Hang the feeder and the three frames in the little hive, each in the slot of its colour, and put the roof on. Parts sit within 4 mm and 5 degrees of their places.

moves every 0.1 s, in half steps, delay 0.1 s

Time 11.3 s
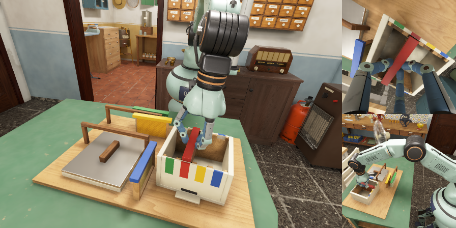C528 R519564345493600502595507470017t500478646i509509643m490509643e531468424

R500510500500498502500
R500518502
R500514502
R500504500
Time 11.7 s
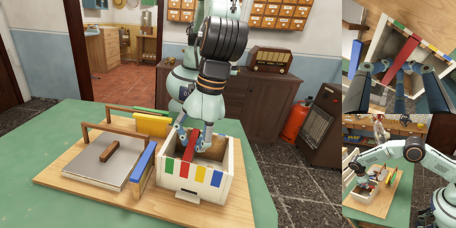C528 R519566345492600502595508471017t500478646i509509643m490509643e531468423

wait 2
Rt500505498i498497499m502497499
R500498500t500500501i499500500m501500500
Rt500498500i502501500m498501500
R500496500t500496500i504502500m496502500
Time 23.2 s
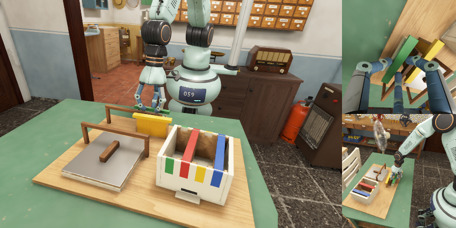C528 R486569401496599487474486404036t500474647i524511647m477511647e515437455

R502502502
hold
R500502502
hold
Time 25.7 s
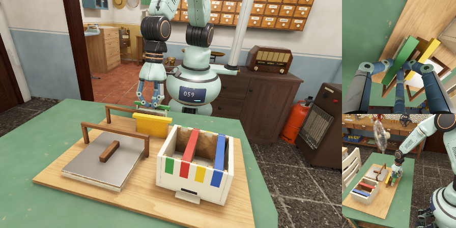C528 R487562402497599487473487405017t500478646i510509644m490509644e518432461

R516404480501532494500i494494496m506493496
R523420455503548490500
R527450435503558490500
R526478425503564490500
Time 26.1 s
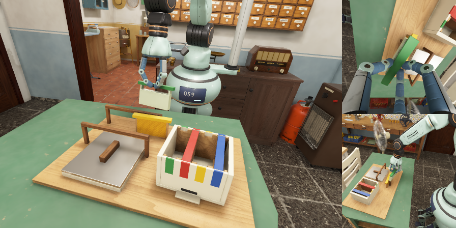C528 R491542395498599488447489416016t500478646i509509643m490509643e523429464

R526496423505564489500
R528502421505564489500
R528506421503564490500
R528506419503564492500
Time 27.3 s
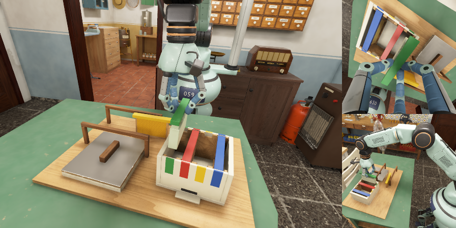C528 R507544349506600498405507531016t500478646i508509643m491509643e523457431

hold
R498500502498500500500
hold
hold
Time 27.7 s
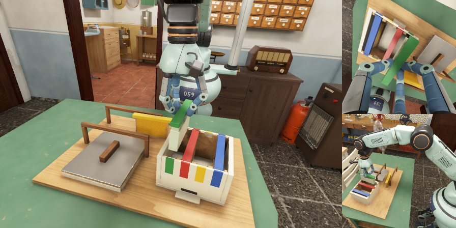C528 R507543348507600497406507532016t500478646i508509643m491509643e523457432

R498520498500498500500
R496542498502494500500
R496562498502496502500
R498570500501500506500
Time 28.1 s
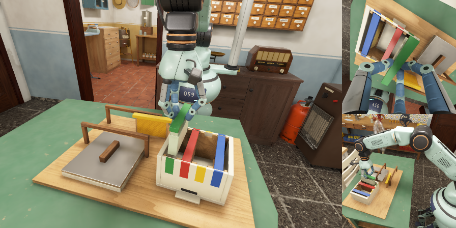C528 R507550348507600498405507530016t500478646i508509643m491509643e522461429

R502564500501500506500
R502550500500500504500
R500528500
hold
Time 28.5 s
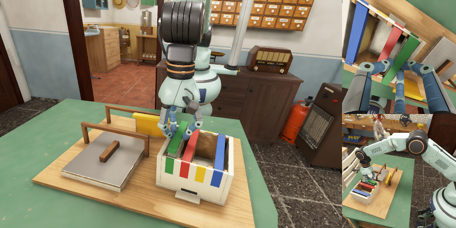C528 R507562348503600499405503530016t500478646i508509643m491509643e522465427

hold
hold
R502500502
hold
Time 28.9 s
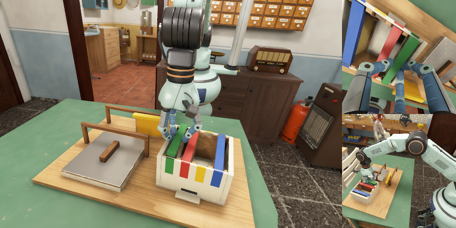C528 R507563348503600499405503530016t500478646i508509643m491509643e523464427

hold
hold
hold
R500500502
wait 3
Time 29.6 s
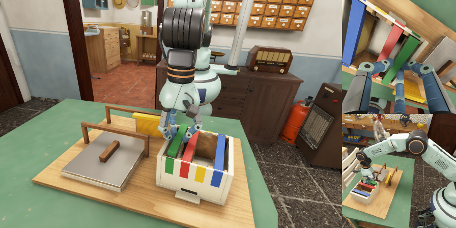C528 R507563349503600499405503530016t500478646i508509643m491509643e523464427

R500498500t500506498i498497499m502497499
Rt500501500i499500500m501500500
R500496500t500498500i502501500m498501500
Rt500496500i504502500m496502500
R500496500
R500492500
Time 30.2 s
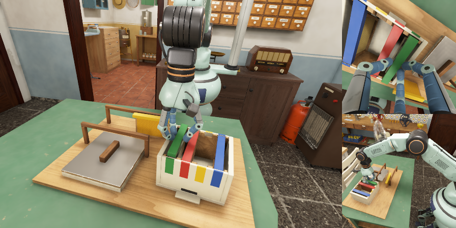C528 R507562349503600499405503530023t500474647i511511643m488511643e523464427

R498480504502504502500t500500499i507502502m493502502
R495468509502510502500t500501500i508501503m492501503
R489468525504528500500i508501503
R478478541506548499500i506501502m495501502
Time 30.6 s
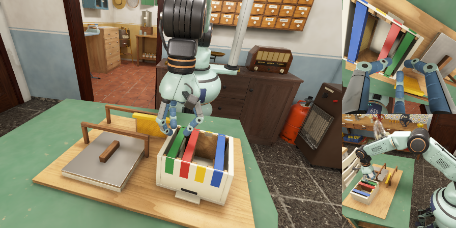C528 R506557351502600500408502540031t500475647i519512646m481512646e523460430

R473492549506558501500t500499500
R473506549508558501500t500499500m498500500
R475512549508558501500
R473512549508558503500i501500500m499500500
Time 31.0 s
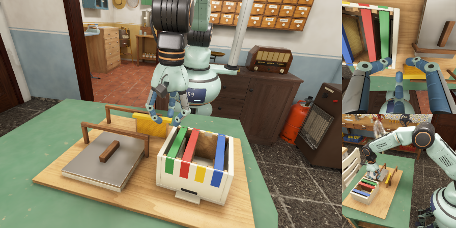C528 R500557362503600504434498575035t500474647i522513646m478513647e520454434

R473512549509556505500
R473512549507558505500
R473512549507558505500
R473514549509556505500
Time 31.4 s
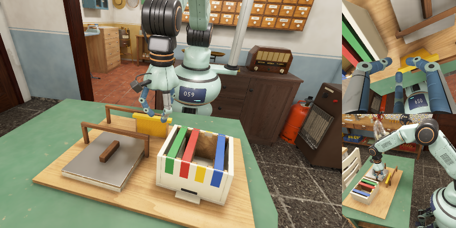C528 R494559373502600509473492596036t500474647i522513646m478513647e517451438

R473514549509556505500
R475512547507554507500
R480508538505544506500
R487506528504532504500
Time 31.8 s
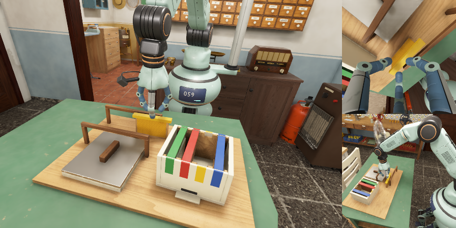C528 R489562383502599513512487598036t500474647i522513646m478513647e515449441

R494504515504518504500
hold
R500500500500500500500
hold
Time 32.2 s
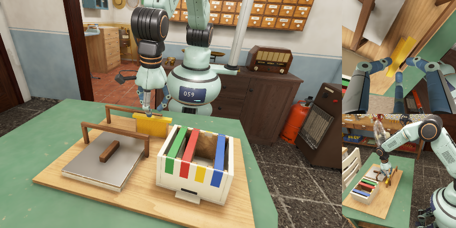C528 R488562385502599514520486597036t500474647i522513646m478513647e514448441

R500502502
R503512512498498500500
R506520519496498498500
R506522515
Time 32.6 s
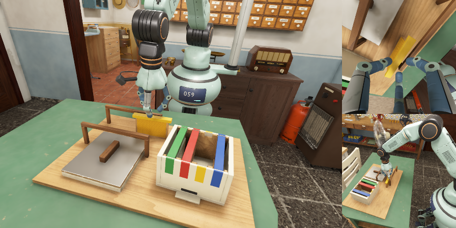C528 R488565387503599512519487597036t500474647i522513646m478513647e514448442

R503520506
R500514500
R500506500
R500502500
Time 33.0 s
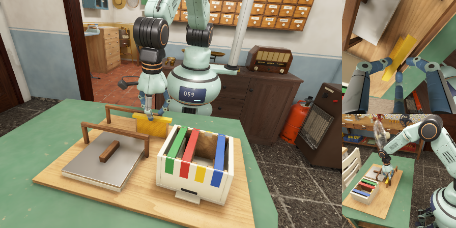C528 R489568388503599512519488597036t500474647i522513646m478513647e514448441

hold
Rm499500500
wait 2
R499502494
R499502486
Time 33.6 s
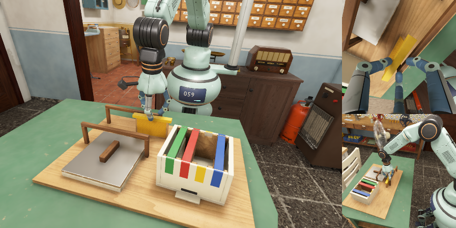C528 R489568388503599512519488597036t500474647i522513646m478513646e514449441

R496504482
R496504480m499500501
R497506488
R499508494
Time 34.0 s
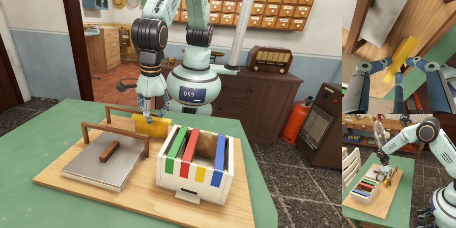C528 R488569384503599512519487597037t500474647i522513646m477513647e513451439

R500512500m501500500
R500514502
hold
hold
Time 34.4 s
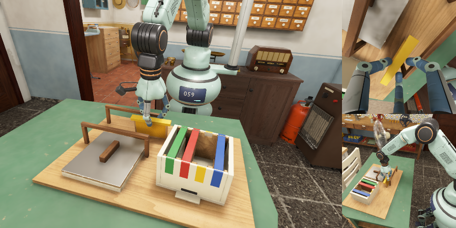C528 R488571384503599512519488597036t500474647i522513646m477513647e513452438

R500500500
hold
Rt500505500i496498500m505497499
R500500502498500502500
R500500504t500505500i496498500m505497500
R502498504t500501500i496497500m502499500
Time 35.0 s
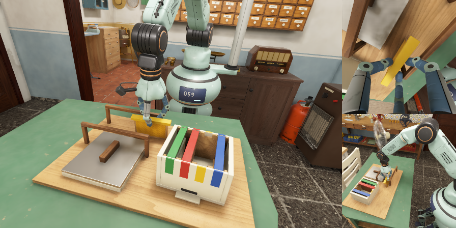C528 R488571385502599511519489597030t500477647i519512646m481511647e513452439

Ri496497500m499500500
R500500500t500502499i498498500m501499499
Rt500506497i496497497m506496497
Rt500511496i492494495m512493495
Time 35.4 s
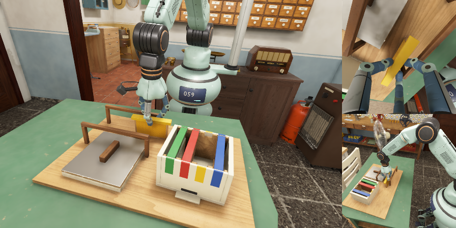C528 R488571385502599511519489597027t500477647i517511647m481511647e513451439

Rt500513495i488492493m514491493
R500496500i490492494m510492494
R500478496i493492496m505492497
R499454492500498500500i495493496m506493496
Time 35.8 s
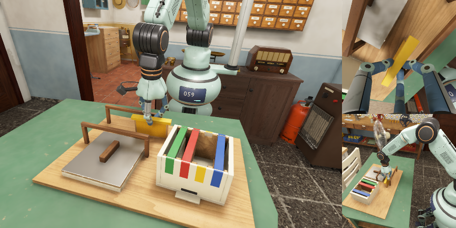C528 R488571385502599511519489597017t500479647i511510644m490510644e513451439

R504430483500492500500
R511414475500486498500
R522414461498474496500
R533422452495460494500
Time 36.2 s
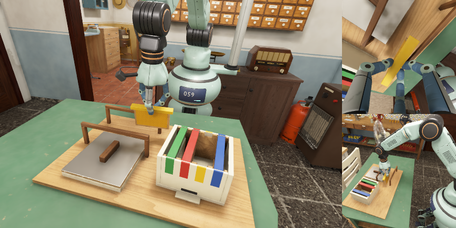C528 R489557381502599511514489598016t500478647i510509643m491509643e516447442

R543442447493450493500
R548460445493444493500
R550478444493442495500i496494497m503493497
R550488444493442495500
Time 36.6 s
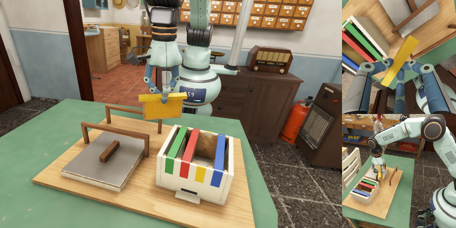C528 R499543368503600507472494596016t500478647i510509643m492509643e522447440

R551496448491444495500
R551500450491444495500
R551502448491442495500
R549504449492442497500
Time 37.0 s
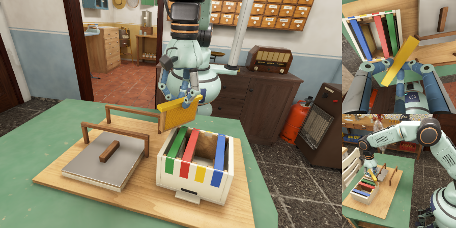C528 R511542357504600503434501575016t500478647i509509643m491509643e526452435

R549504451490444497500
R549504453492446497500
R538504462494456499500
R527502471494468499500
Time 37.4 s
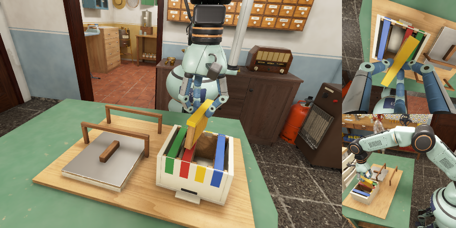C528 R521543346506600499409506541016t500478647i509509643m491509643e530458429

R514500484496482498500
Ri497493498m503492498
hold
hold
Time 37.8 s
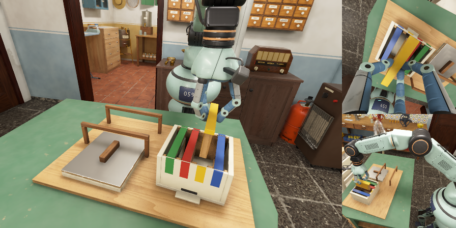C528 R524544343507600498405507530016t500478647i510509643m491509643e530460429

R500518500498502500500
R502542498498502498500
R502564500
R500572500
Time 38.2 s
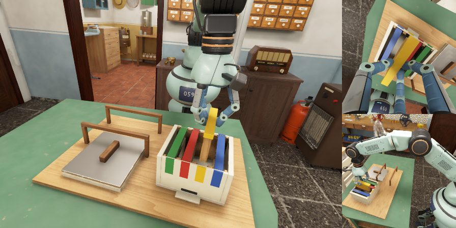C528 R524550343507600497405508531016t500478647i510509643m491509644e530462427

R500564500
R500550500
R500528500i497493497m503491496
hold
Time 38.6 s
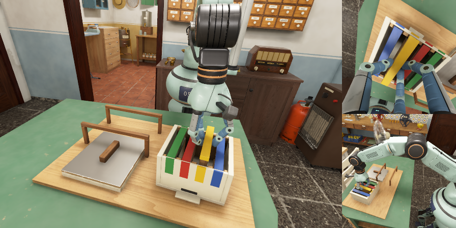C528 R524563343507600497405508531016t500478647i510509643m491509644e530466425

hold
hold
R498500500498500498500i496494497m505494497
R496500500
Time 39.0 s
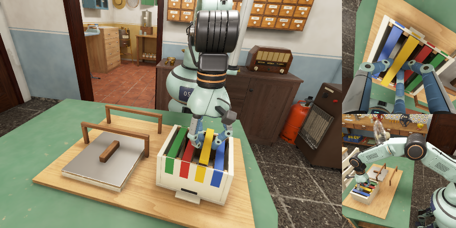C528 R524563343507600497405508531016t500478647i509509643m491509643e530466425

R498500500500500498500
R500498500
hold
hold
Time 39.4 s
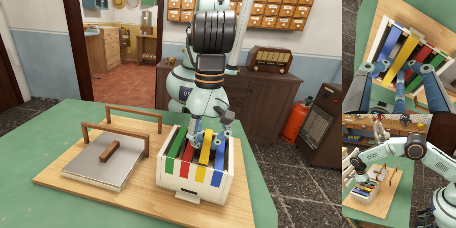C528 R524563343509600496405509531016t500478647i509509643m492509643e529466425

R500500502m503493497
R500502502
hold
hold
hold
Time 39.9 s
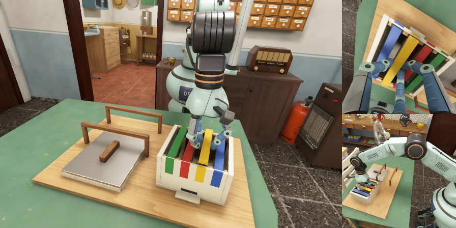C528 R524563343509600496405509531016t500478647i509509643m492509643e529466425

Rt500506497i498497498m502496498
R500498500t500499500i499500500m501500500
R500496500t500498500i502501500m498501500
Rt500496500i504502500m496502500
R500494500t500491499i513506501m486506501
R498492500t500487499i519508502m479509502
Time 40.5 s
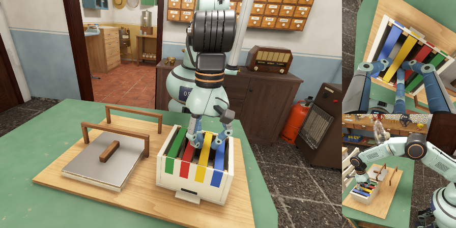C528 R524563343509600496405509531021t500475647i511510643m490510643e529466425

R496478500500498500500t500490500i517507503m482507503
R492464501500490500500t500495500i512504502m488504502
R480460502498470502500m494501501
R466466506496450504500
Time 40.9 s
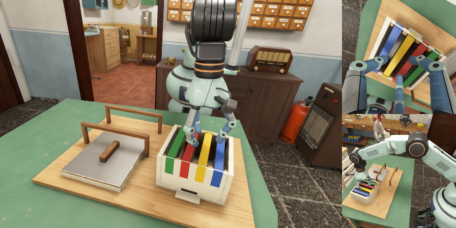C528 R523557343509600496404509525054t500463647i529517646m471518646e529464426

R458478504496440504500
R456492505498438504500
R456500505498438504500
R458502504496438502500
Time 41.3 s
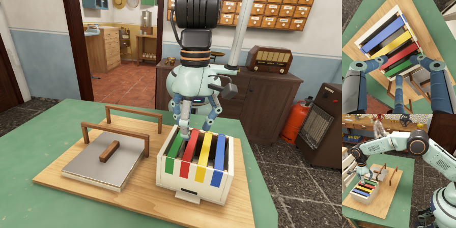C528 R512553345507600498403506475056t500463647i531518646m469518646e524463427

R458500504496438502500
R456500505498438504500
R456500503498438504500
R456500505498438504500
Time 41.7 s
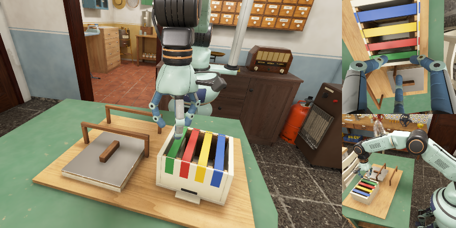C528 R503553345506600498425503433056t500463647i531518646m469518646e520465427

R458500504498438502500
R458500504498438502500
R458500504498438504500
R458500504498438504500
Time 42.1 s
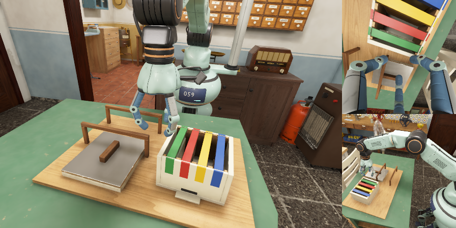C528 R494553346504600499464501407056t500464647i531518646m469518646e516467427

R456500505500438502500
R456502505500438502500
R456500505498436502500
R458500504498438502500
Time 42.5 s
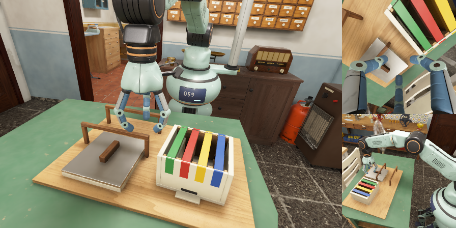C528 R484553348503600500511499401056t500463647i531518646m469518646e512470427

R458500504500438502500
R456500505500438502500
R458500502500438502500
R458500504500438502500
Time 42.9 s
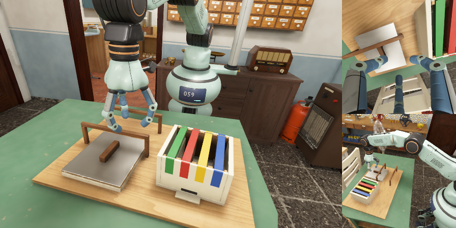C528 R475553348502600501555500416056t500463647i531518646m469518646e507474427

R458500504500438502500
R458502504502438502500
R456508505502438502500
R458522502500440502500
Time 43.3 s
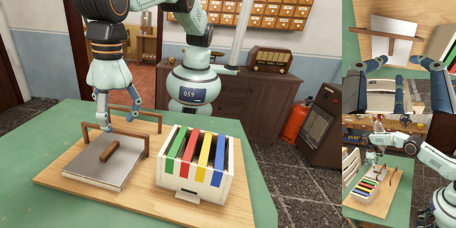C528 R466553349500600502584501445056t500463647i531518646m469518646e504478426

R470554501500454502500
R480584502500472502500
R492582501500488500500
R498560500500496500500
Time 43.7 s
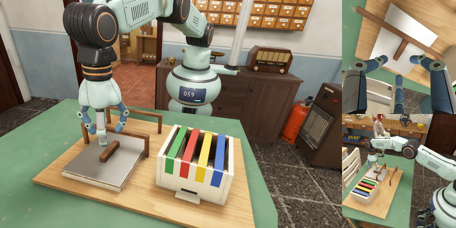C528 R460569350499600502596501473056t500463647i531518646m469518646e500488425

R500532500
hold
hold
hold
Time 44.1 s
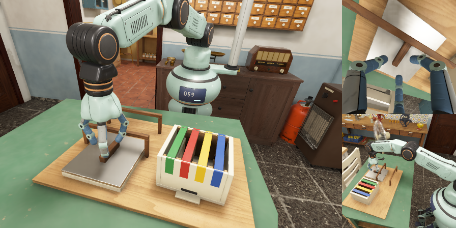C528 R460573350499600502596501473056t500463647i531518646m469518646e500490424

R504518500502502500500t500506500i496498500m505497500
R508536499t500512500i490495500m510494500
R506540499t500512500
R502530500t500512500i491494500m510494500
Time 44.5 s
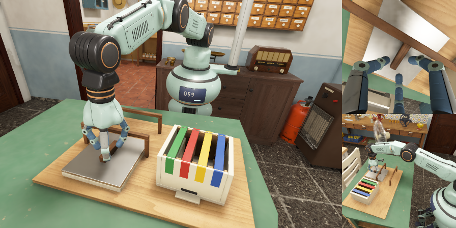C528 R461578350499600503596502472043t500471647i526515646m475515646e500493424

R500516500t500511500i491494500m510494500
Rt500502500i492495500m504498500
Rt500498499i496498500m504498500
Rt500504498i499499499m503497498
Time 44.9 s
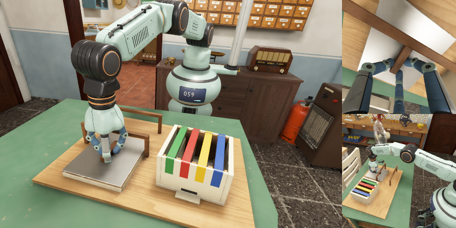C528 R462581350499600503596502472025t500478647i516510647m483511647e500495423

Rt500511497i496496497m508495496
Rt500514495i490493493m512492493
Rt500513495i488492493m512492493
Rt500512495m509491495
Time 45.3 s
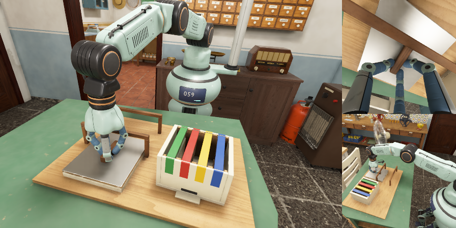C528 R461581350499600503596502472017t500481647i512510644m490510644e500495423

R500498500t500513495i494492497m505491497
R500488500502500504500i497492498m503491497
R500476496505500510500i498492498
R499462486499500512500
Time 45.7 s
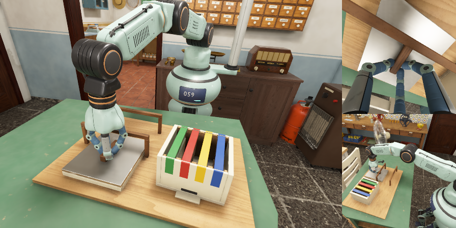C528 R461579350497600504596504472015t500480647i510509644m491509644e500494423

R497456474493500513500
R492452463485500512500t500514493i498492497m502491497
R487458455481500510500
R485464455481500510500m501490497
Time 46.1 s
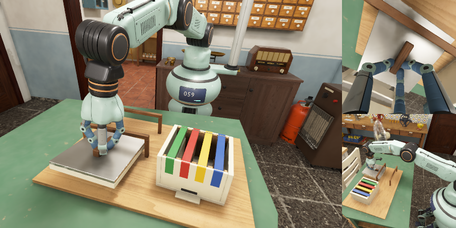C528 R459569342487599495595511471015t500480647i510509644m491509644e503490423

R490468459481498510500
R495458474488500505500i499492498m500490498
R503444492496504500500t500513494i495494496m506493496
R514428499496514496500
